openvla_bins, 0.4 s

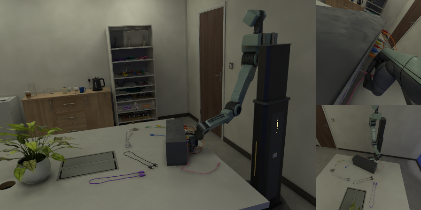R 237 335 1746, -17 95 24, -1 -25 97, 0, tips 23 43 129, 25 65 131, 8 54 75, -13 52 67. Base. Camera 1574, -5 -96 -26

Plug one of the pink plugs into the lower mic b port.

125 128 128 128 128 128 0 128 128 128 128 128 128 128 128 128 128 128 128 128 128 128
